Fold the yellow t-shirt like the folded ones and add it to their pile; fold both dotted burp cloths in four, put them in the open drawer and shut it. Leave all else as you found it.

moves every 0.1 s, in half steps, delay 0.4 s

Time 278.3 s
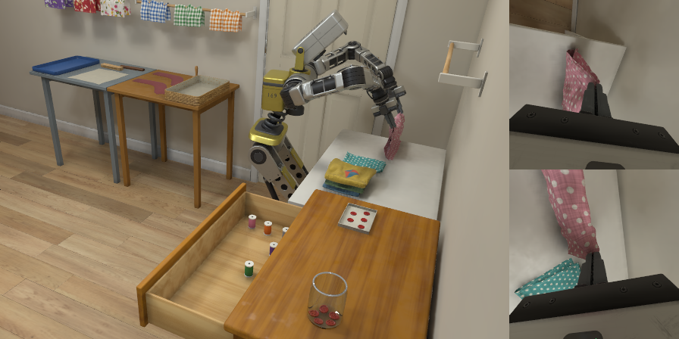C528 R673681716551585485577447463002e607611668 L696681764543585470577447464002e643621846

R470532513503500505500 L469534515503500505500
R468534513 L468532513503502505500
R469534515501500504500 L469532515503500505500e495506513
R469532517503500505500 L469532515e495508513
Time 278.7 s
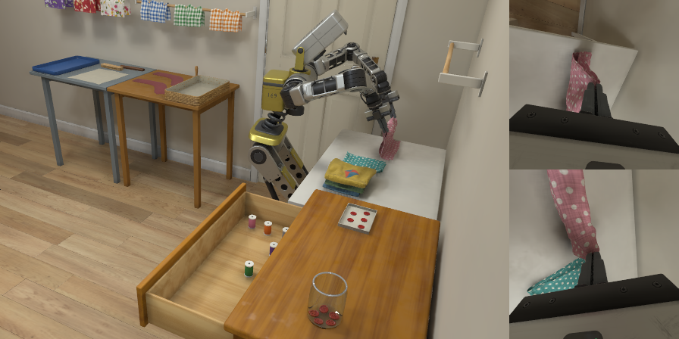C528 R666688719548587486578451463002e608613668 L689688768541586471578450463002e643623850

R469532515503500505500 L469532515503500503500e496510511
R467532516503500505500 L469534515503500505500e496508511
R467532516 L469534515501500506500e496510509
R469534515501500506500 L467532516501500506500
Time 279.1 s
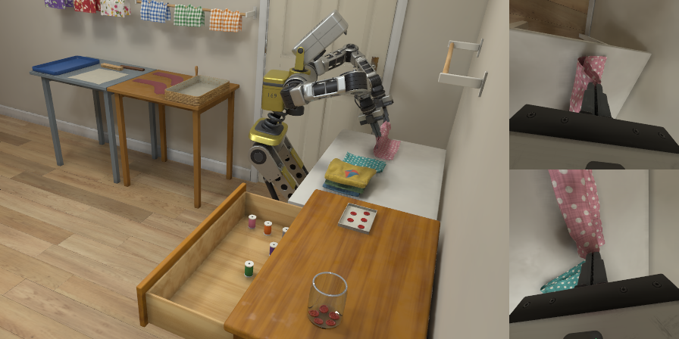C528 R660695722546588488580453462002e610616669 L683695771538588472580454462002e642625852

R469532515501500506500e511508512 L467532516503500505500
R467532516503500505500 L469532515503500505500e497520513
R467530516503500505500 L467532516503500505500e496532517
R467530516503500505500 L467530516501500506500
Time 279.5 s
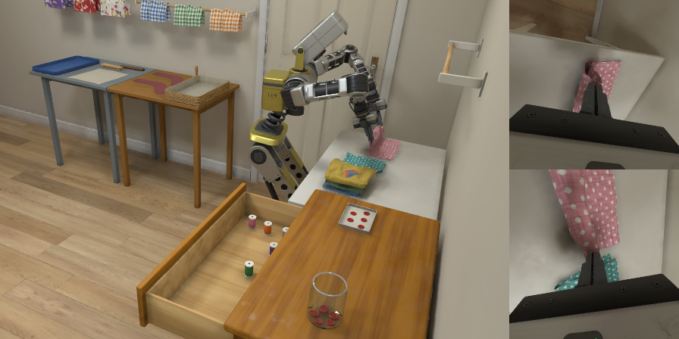C528 R652703726542590490582457461002e612619670 L675703774534590474582457461002e641627854

R467530516501500506500 L467530516501500506500
R465530516501500506500 L465528516503500505500
R467528518503500503500 L465528518
R469524515503500503500 L469524515503500503500
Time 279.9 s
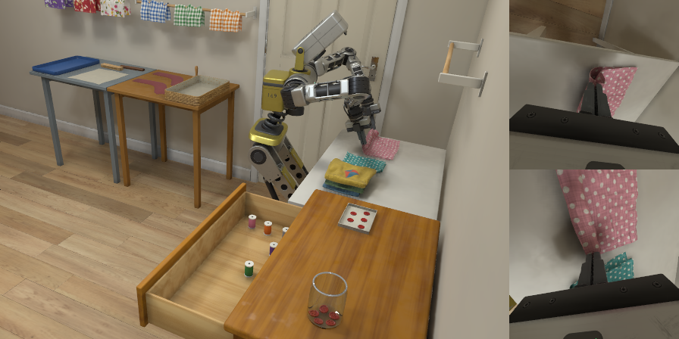C528 R646709729539592491583461460002e615622673 L669709777532592475583461460002e640633857

R472518512 L474520512501500504500e491522516
R479514509501500504500 L480514511501500504500e491522514
R485510507 L485510507
L492506502
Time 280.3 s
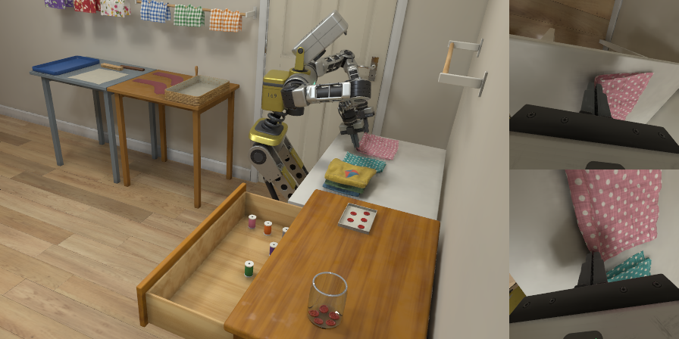C528 R638715733536593493584464460002e617626675 L661715781529593477584464460002e638636860

R497502503 L496502501
hold
R500500500
hold
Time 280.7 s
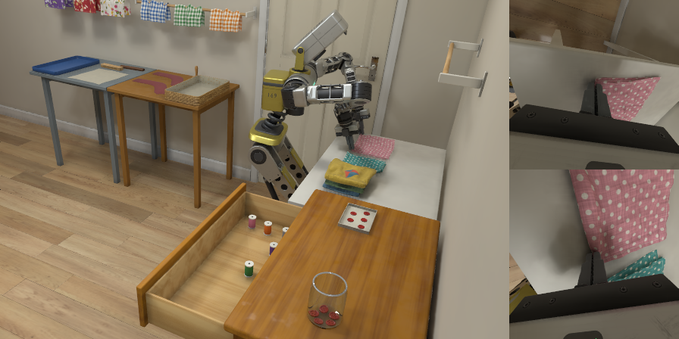C528 R635717734534594493585466459002e619628677 L658717783527594477585466460002e637639862

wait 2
R493498504500500500520 L495498503500500500519
R483492508500500500531 L485492507500500502531
R476478511502500502500 L478478511
R477462509503500503500 L478462511503502503500
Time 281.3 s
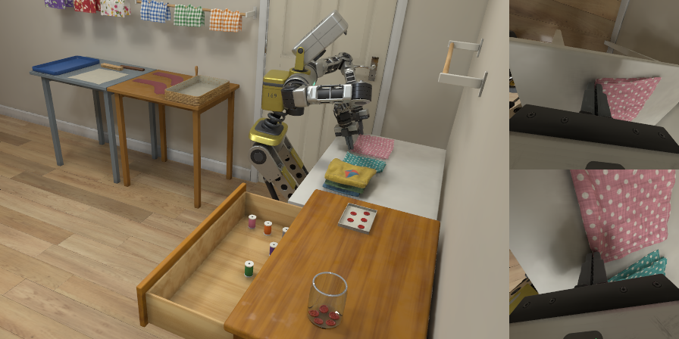C528 R635717734534594493585466460002e619628677 L658717783527594477585466460002e637639862

R492448502503500505500 L495448503503500505500
R511442495504502507504 L511442495506502507504
R522448489504508509500e475466473 L516448490508508507500
R526460488506514509500e478476476 L512460491508516507500
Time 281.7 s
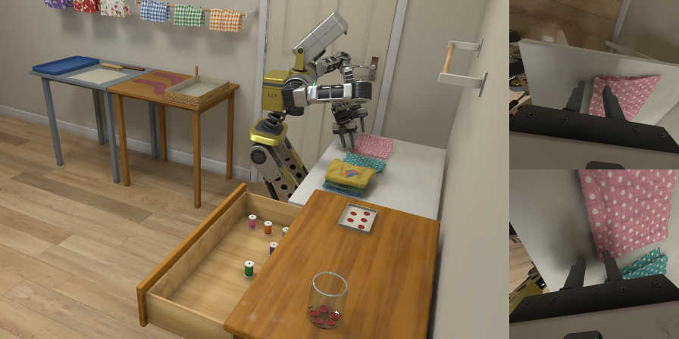C528 R630713736533594494585467459033e618626677 L654713785526594478585467459033e634638865

R530468487508522508500 L507472492509524504500
R534472486508528507503 L503476493510530500500
R538476485506530507500 L500478492510532498500
R538478485506530507500 L498480492510534500503e508480488
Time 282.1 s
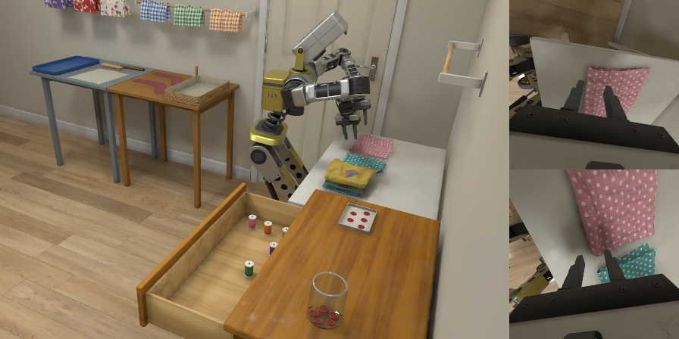C528 R634702735528596496585474454037e613619672 L656702783520596481584473453037e635632863

R540480487508530507500 L500482490510534500500e509478486
R542482487508532507500 L499484488510532500500e512484481
R544486488508532507500 L497486486510532500500e512486481
R545486490508530507504 L495488487510532500503e512486481
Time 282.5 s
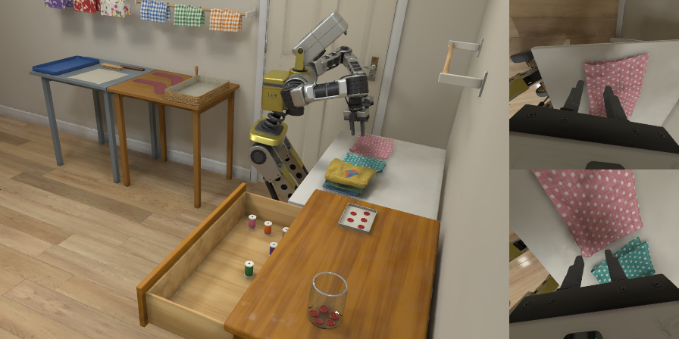C528 R641697732521598496574481436040e611619669 L656697782516597484571477433041e637629860

R541490491508530507500 L495490487510532500500e512486481
R539492493505530505500 L495494487510532500500e512486481
R538496494505530505500 L497498486508532498500
R534498497505530505500 L497498486508532500500
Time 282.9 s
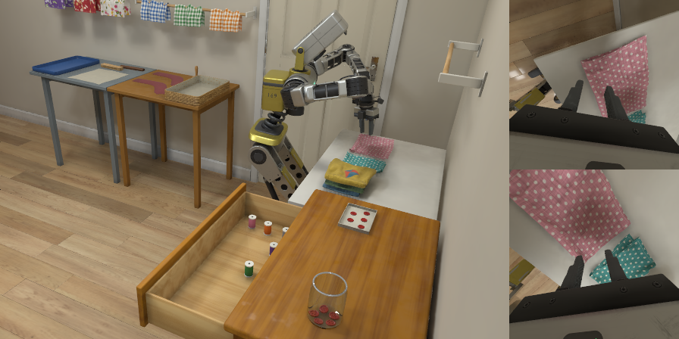C528 R651693729515599497558489419042e611620668 L656694779513598488552483417043e639626856

R533500499503532505500 L497500484506532501500
R533500503503534505500 L496500482506532501500
R534500505503534505500 L496500482504532501500
R535500509503532505500 L493500479505532503500
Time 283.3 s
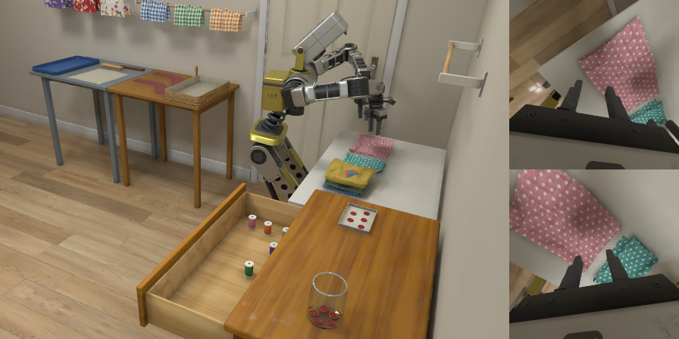C528 R659692728511599499539494408044e613621670 L655693776511599491531488406043e642623851

R534502513501532506500 L493502479505530503500
R536502515501534504500 L493502477506530501500
R534504517501534504500 L493502477506530501500
R535504519503534505500 L492502475504532501500
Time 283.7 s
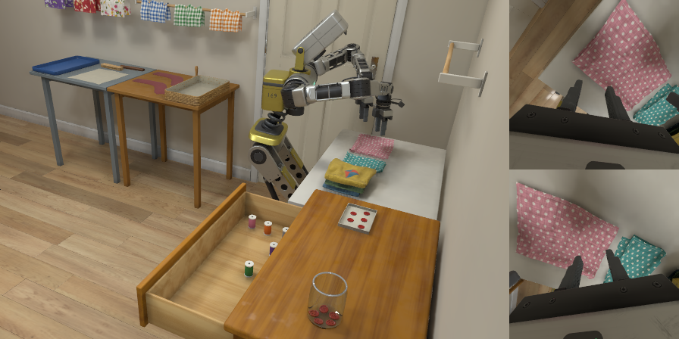C528 R666692729506600499515498401044e617623676 L654693772508599493508492401043e644623847

R536506523503534505500 L492502475504532501500e511494467
R534506523503532505500 L492502473504530501500e511492465
R530506522501528504500 L492502475504526501500
R527506521501524504500 L493504479504524501500
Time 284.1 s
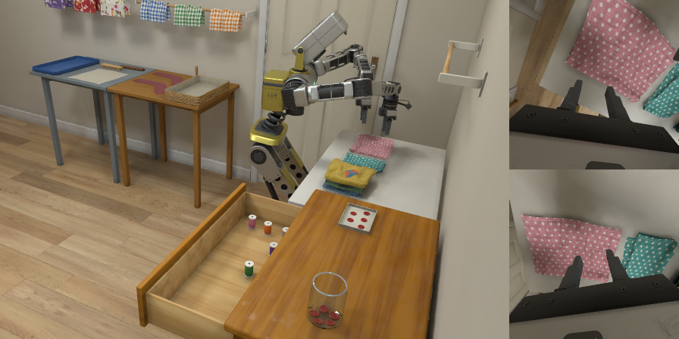C528 R674693733501600500487500401044e621626684 L652694767505600496482497402043e647623840

R518506516500518502500 L495502485502518502500
R513504511502514502500 L495502489502512502500
hold
R503500503500502500500 L500500498500502500500
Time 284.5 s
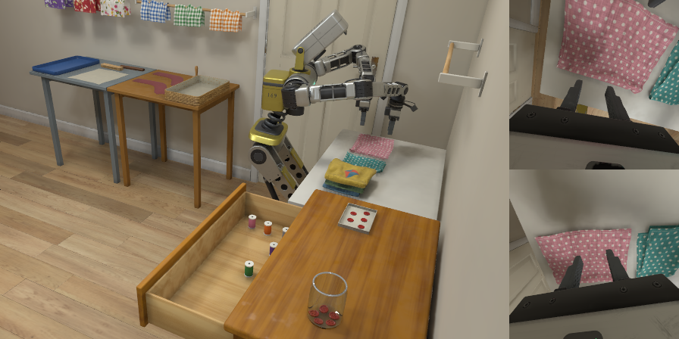C528 R680694737497600501469500405044e624630694 L651694762504600498465500406043e649622833

hold
hold
hold
hold
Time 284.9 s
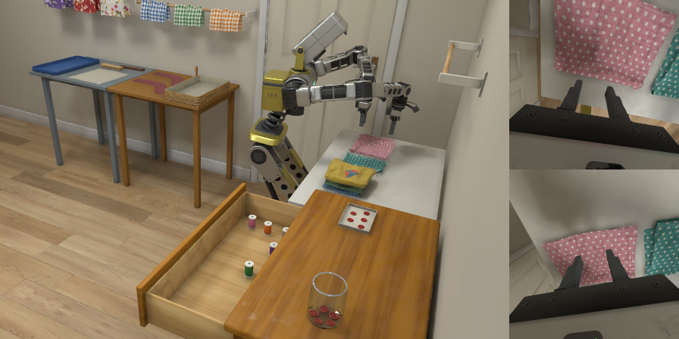C528 R681695739497600502463500407044e625631697 L650695761503600499460500408043e650622831

hold
R502500498
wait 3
R500514502 L500514498
R501528506 L499528494
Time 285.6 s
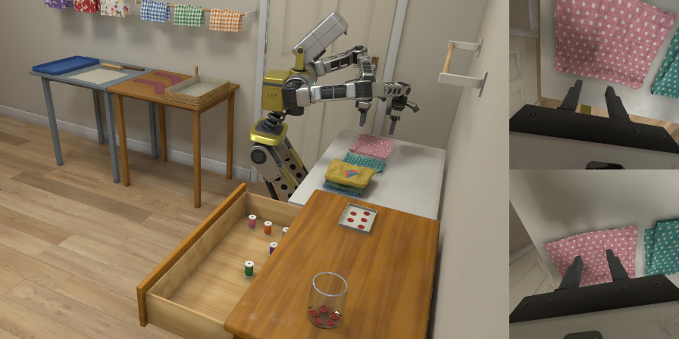C528 R682695739497600502463500407044e625631697 L650695761503600499460500408043e650622831

R502544508 L498544492
R502552510500502500500 L498554490
R501558512 L495558489500498500500
R503558512 L495556489
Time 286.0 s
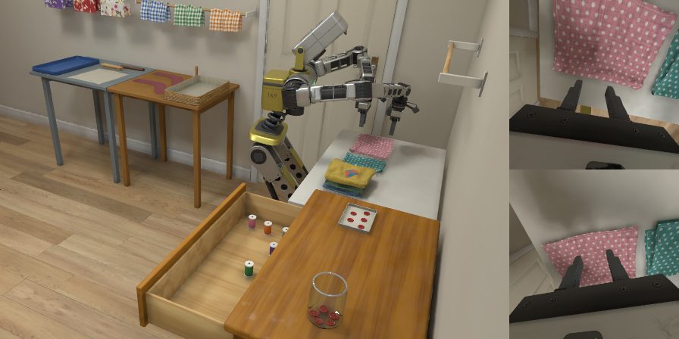C528 R682697739497600501463500407044e625633697 L650697760503600499460500408043e651624830

R502552508 L498550490
R502542508500502500500 L498544492e506516482
R501532506 L499534494
R503522503 L497522497500498500500
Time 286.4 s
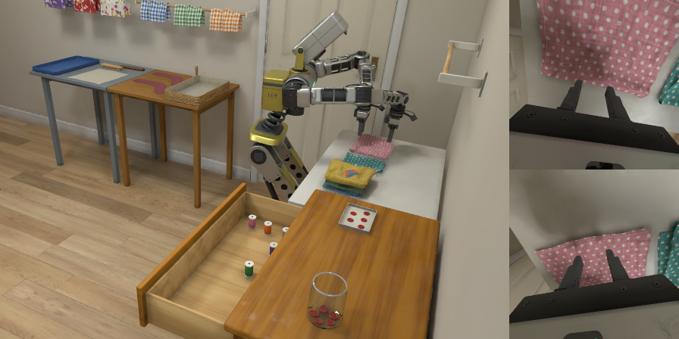C528 R682709741497600501462500407044e626639700 L649709758503600499461500408043e653630826

R500512502 L498512498
hold
R500500500
hold
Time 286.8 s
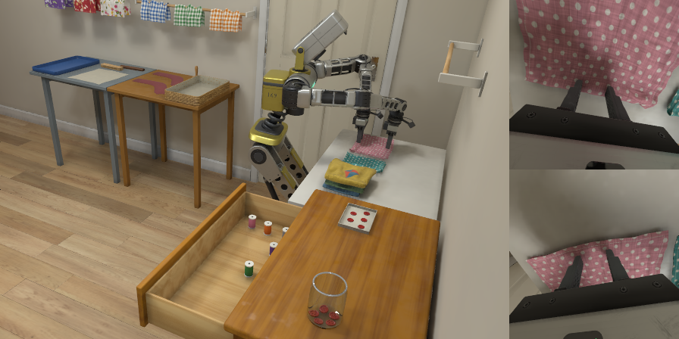C528 R682716742496600501462500408044e626644703 L649717757503600499461500408043e654633823

hold
R500502500 L500502500
R500504500 L500504500
R500506500 L500506500
R500508500 L500506500
R500508500 L500506500
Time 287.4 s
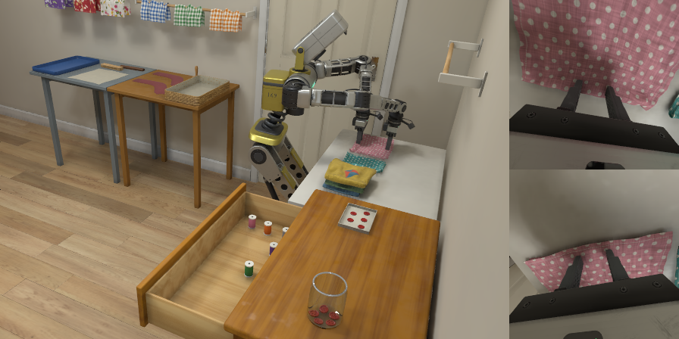C528 R682717743497600501462500408044e626645703 L649717757503600499461500408043e654633823

R500506500
R500506500 L500504500
R500506500
L500504500
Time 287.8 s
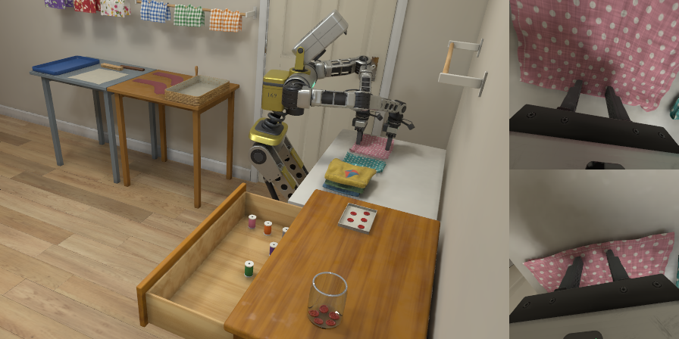C528 R683718743497600501462500408044e626645703 L649718757503600499461500408043e654634823

hold
L500504500
hold
hold
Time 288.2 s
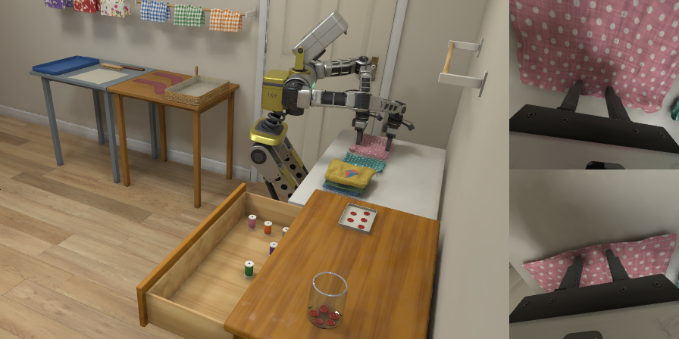C528 R683719743497600501462500408044e626646703 L649719757503600499461500408043e654634823

hold
L500504500
R500506500500500500490 L500504500500500500490
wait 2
R498506500500500500497 L502504500
L502506500
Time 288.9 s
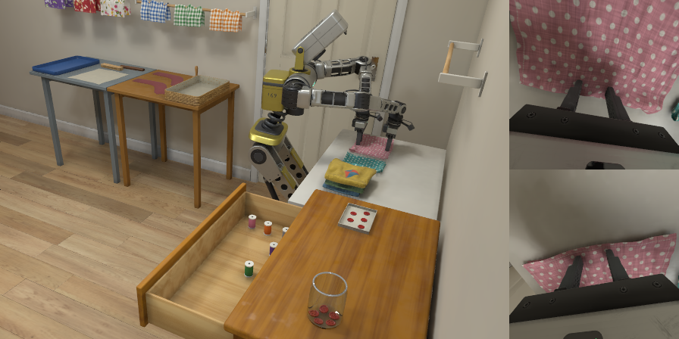C528 R683719743497600501462500408035e626646703 L649719756503600499461501408035e654634822

hold
R500506500500500502500 L500504500
hold
hold
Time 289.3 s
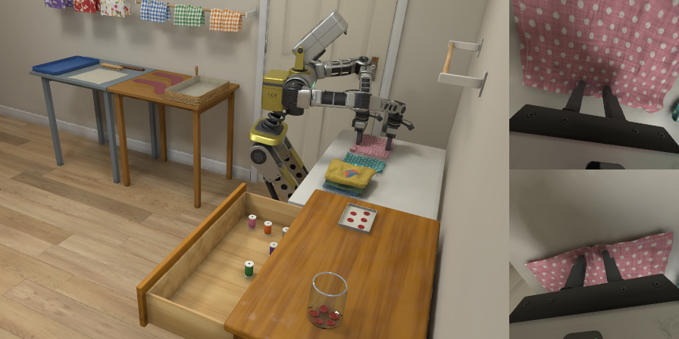C528 R683719743498600501462500408031e626645703 L649719756503600499461501408033e655635822

R498506500500500500503 L500506500
hold
hold
R500506500500500502497
L500504500
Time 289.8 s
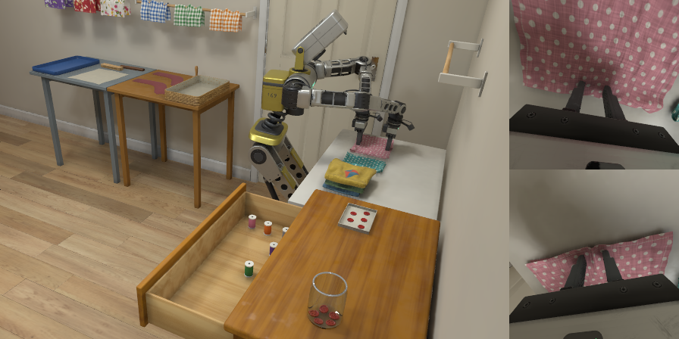C528 R683719743497600501462500408031e626646703 L649719756503600499461501408033e654635822

hold
hold
L500506500
hold
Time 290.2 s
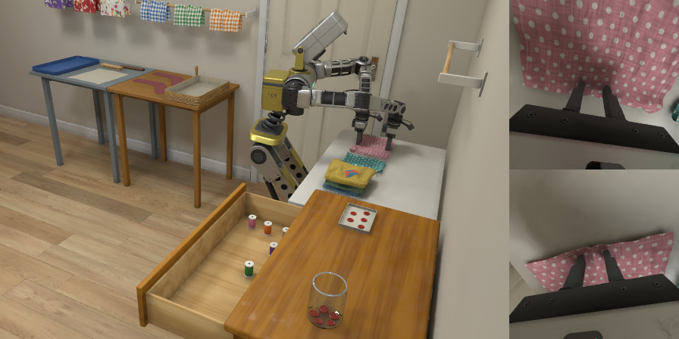C528 R683719743497600501462500408031e626646703 L649719756503600499461501408033e654635822

R498506498500500500503
hold
R500506500500500502497 L500504500
R500506500
hold
L500506500
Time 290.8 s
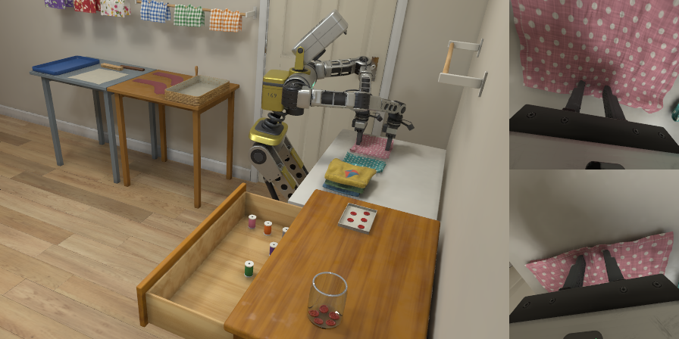C528 R683719743498600501462500408033e626645703 L649719756503600499461501408033e654635822

hold
hold
R498506500500500500503
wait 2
R500506500500500502497 L500504500
hold
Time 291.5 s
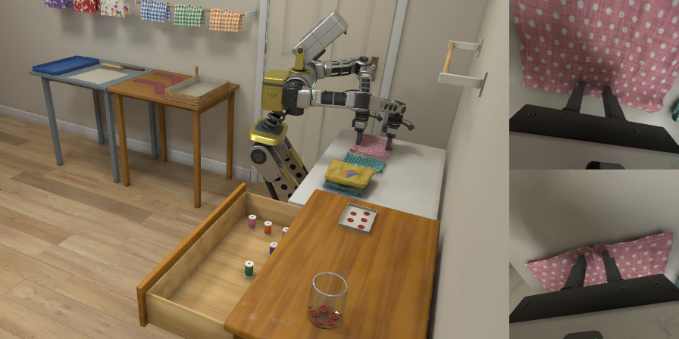C528 R683719743497600501462500408031e626646703 L649719756503600499461501408033e654635822

hold
L500506500
hold
hold
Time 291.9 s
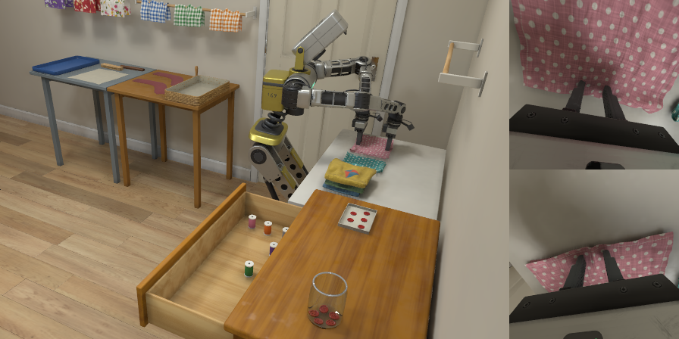C528 R683719743497600501462500408031e626646703 L649719756503600499461501408033e654635822

R498506500500500500503
hold
hold
R500508500500500502497 L500504500
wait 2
R498506498 L500506500
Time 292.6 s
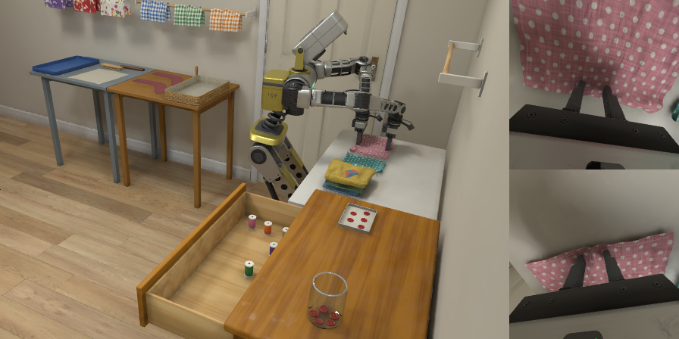C528 R683719743497600501462500408034e626646703 L649719756503600499461501408033e654635822

hold
hold
R500506500500500500503
R500508500
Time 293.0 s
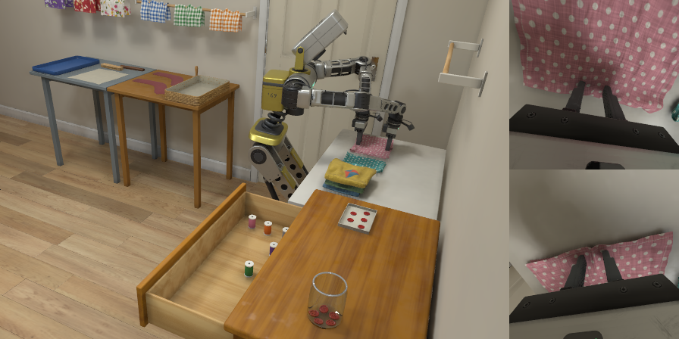C528 R682719743497600501462500408031e626646703 L649719756503600499461501408033e654635822

hold
R500506500500500502497 L500504500
hold
R498508500 L500506500
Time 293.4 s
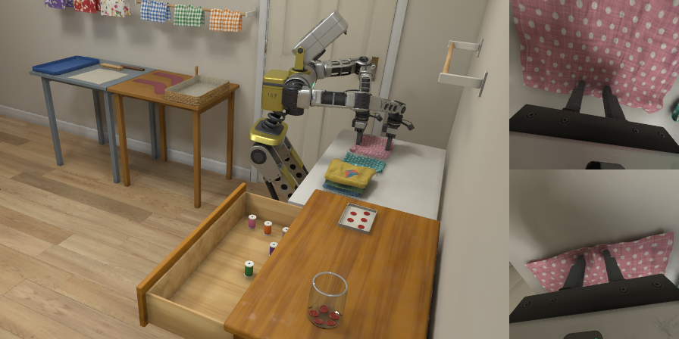C528 R683719743498600501462500408034e626646703 L649719756503600499461501408033e654635822

R498508498500500500491 L500506500500500500490
hold
hold
R500506500
